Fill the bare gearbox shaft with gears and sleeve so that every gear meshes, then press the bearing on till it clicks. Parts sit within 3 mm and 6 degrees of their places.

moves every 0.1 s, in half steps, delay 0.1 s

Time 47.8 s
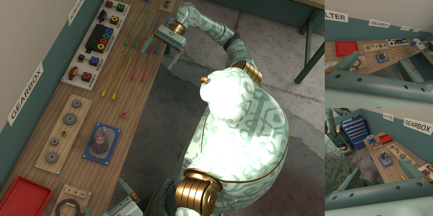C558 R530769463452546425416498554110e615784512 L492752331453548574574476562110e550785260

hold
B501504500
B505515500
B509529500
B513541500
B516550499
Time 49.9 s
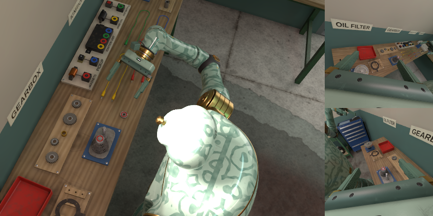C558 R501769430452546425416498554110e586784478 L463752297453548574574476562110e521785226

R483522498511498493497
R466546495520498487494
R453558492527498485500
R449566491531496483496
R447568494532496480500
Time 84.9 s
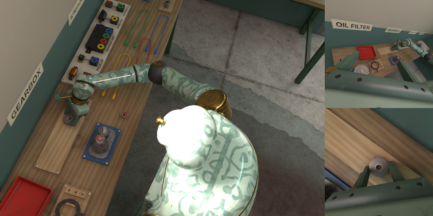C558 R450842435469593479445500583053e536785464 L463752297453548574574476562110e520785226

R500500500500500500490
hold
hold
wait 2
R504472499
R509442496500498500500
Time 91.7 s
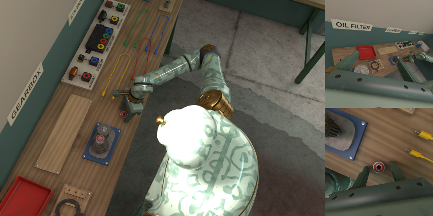C558 R506844446471595489464500593049e584774482 L463752297453548574574476562110e521785226

R500500500500500500490
R500500500500500500490
R500500500500500500490
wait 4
R500474498
R497446495
R493430487500490500500
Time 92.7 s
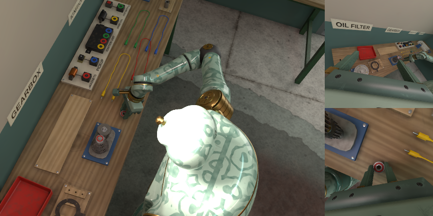C558 R505840446471595489464500593031e584773482 L463752297453548574574476562110e521785226

R490430482500476500500
R487434478500464498500
R484438477500454498500
R483446471500450500500
R480454466500450500500
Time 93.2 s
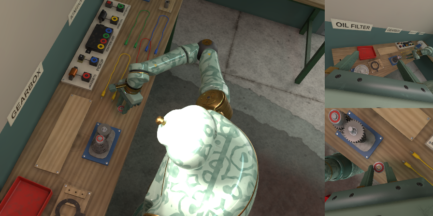C558 R502822440476595481437500578031e580769484 L463752297453548574574476562110e521785226

R476462458500452498500
R468472448500454498500
R458490434500454500500
R452504423500454500500
R457508430500460500500
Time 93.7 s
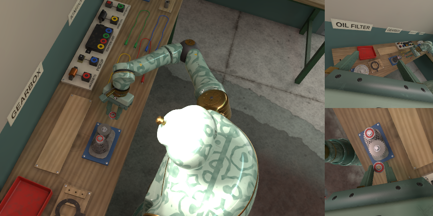C558 R493816426487595472410500543031e562769482 L463752297453548574574476562110e521785226

R467506444500470502500
R483504471500484502500
R496502491
hold
hold
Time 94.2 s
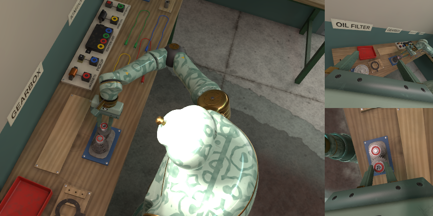C558 R487817416492595471403500525031e548771477 L463752297453548574574476562110e521785226

R500506502
R500514502
R500520502
R502520502
hold
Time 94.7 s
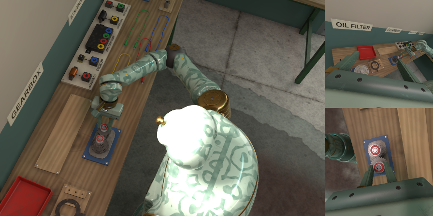C558 R487821416492595471403500525031e548773476 L463752297453548574574476562110e521785226

R500504500
hold
hold
R500500500500500500510
hold
hold
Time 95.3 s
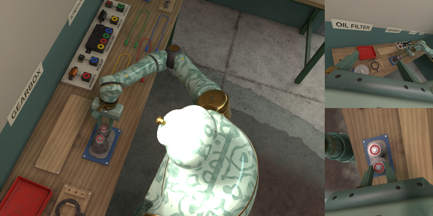C558 R487822416492595471403500525041e548773476 L463752297453548574574476562110e521785226

hold
R502496500
R501484496
R499476494500500500483
R498480492
R498490492500500500490
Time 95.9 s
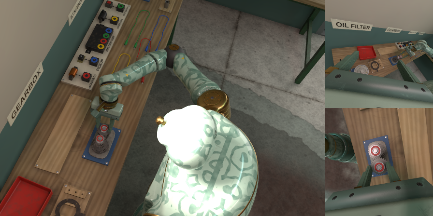C558 R487819416492595471403500525026e548772476 L463752297453548574574476562110e521785226

R499500494
R500506498
R502508500
R502510500
R500512500
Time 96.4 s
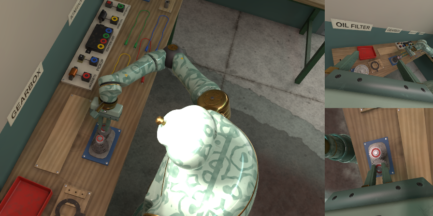C558 R487819415492595471403500525016e547772476 L463752297453548574574476562110e521785226

R500512500
R500518500
R500522500
R500524500
R500526500
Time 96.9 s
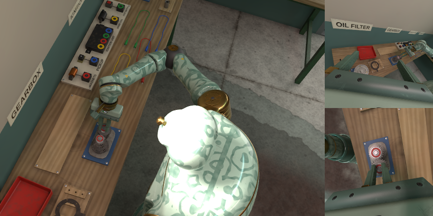C558 R487820415492595471403500525016e547773476 L463752297453548574574476562110e521785226

hold
hold
R500500500500500498512
R504474501500500500537
R524448513
R548436530500500500524
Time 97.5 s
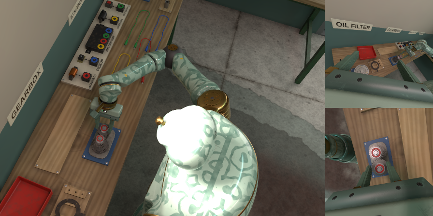C558 R487818415493595470403500525053e547772476 L462753297453548574574476562110e521785226

R565444542498500500500
R571460549498500500513
R561470543
R548478532
R526488517
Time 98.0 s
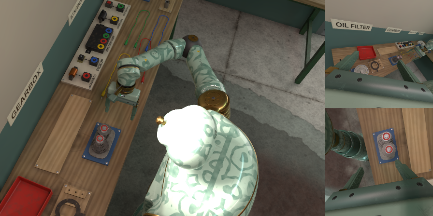C558 R503805425491595470403499525090e565763483 L463752297453548574574476562110e521785226

hold
hold
R500500500
hold
hold
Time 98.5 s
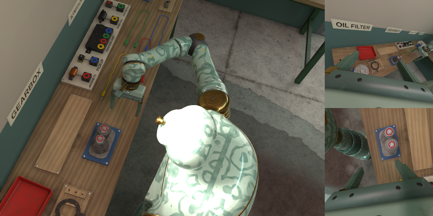C558 R506804427492595470403500525090e569762484 L462752297453548574574476562110e521785226

hold
hold
hold
hold
hold
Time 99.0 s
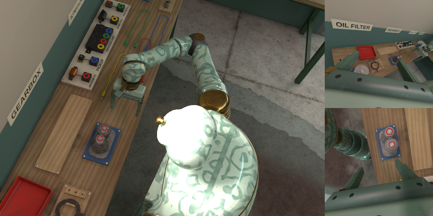C558 R506804427492595470403500525090e569762484 L463752297453548574574476562110e521785226

hold
hold
hold
hold
hold
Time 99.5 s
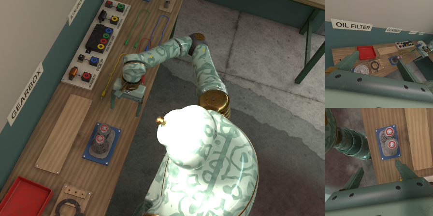C558 R506804427492595470403500525090e569762484 L463752297453548574574476562110e521785226

done
